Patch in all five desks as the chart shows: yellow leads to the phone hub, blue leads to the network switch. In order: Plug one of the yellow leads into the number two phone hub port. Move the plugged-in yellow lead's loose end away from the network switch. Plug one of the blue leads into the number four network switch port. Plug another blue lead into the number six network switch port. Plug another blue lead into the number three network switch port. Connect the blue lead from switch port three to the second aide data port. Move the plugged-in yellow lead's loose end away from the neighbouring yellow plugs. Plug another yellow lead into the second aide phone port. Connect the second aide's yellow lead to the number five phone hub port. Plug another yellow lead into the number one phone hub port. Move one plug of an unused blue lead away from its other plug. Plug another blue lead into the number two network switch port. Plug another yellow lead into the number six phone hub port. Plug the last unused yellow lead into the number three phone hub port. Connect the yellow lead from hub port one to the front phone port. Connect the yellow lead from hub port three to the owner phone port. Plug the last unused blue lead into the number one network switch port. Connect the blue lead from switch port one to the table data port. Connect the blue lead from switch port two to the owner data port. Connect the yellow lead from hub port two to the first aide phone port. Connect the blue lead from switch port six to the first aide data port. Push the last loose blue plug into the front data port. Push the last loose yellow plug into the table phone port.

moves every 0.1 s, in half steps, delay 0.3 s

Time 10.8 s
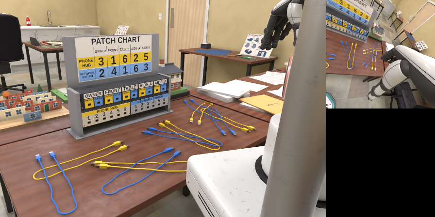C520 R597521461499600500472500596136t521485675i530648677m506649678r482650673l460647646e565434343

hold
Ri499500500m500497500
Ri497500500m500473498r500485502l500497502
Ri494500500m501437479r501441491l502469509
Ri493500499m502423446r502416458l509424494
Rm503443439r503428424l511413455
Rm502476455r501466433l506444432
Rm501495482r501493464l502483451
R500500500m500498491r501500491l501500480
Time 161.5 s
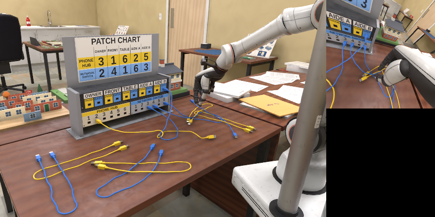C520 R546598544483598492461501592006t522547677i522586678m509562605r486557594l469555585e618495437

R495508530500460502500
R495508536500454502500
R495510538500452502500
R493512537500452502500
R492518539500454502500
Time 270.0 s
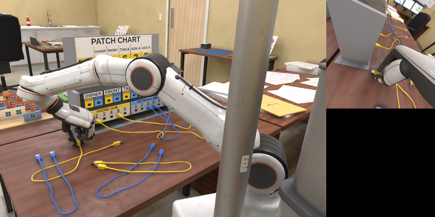C520 R420619475490598517590502543002t521546677i523576678m509562601r486557590l470556581e494535411

R506492501t505542483i507463482m500500496r499501496l500501497
R504478501i507462481m500500496r499501496l500501497
R502468499t505537485i506463482m500500496r499501496l500501497
R502476499t505530489i505470486m500500496r500501496l500501497
R502490499t504523493i504477491m500501496r500501496l500501497
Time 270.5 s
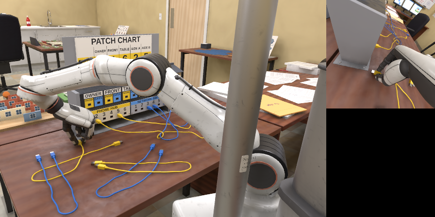C520 R421617475491598518590500543000t520549677i524577679m509562595r486558584l470557576e494535411

Rt504519494i503481492m500501496r500501497
Rm500501497r500502498l500501498
Ri502480492m500501499
hold
R502494499r499502500l500500501
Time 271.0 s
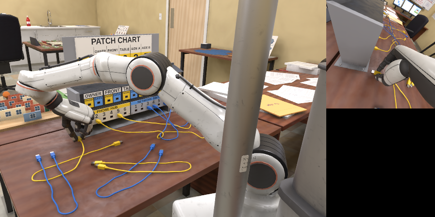C520 R421614475492598518590500543001t521548677i523578678m509563589r486559579l469559572e494535411

R506480500
R515462498500498500500
R534448496500492500500
R553442493500484500500t504521494i504478492
R570444491500478500500t504525492i505474490
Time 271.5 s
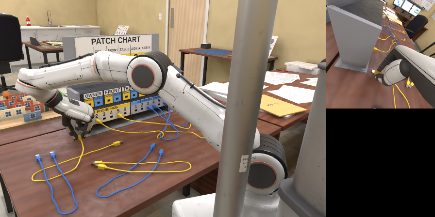C520 R423609475491598518590500544001t521548677i523578678m509564589r485561579l468560572e496532410

R579450491500476500500t504529490i505470487
R574466494500478500500t505535486i504465483
R562486501500484498500t507538484i501462480
R541506510500490498500t509540483i504461479
R511516515i507461480
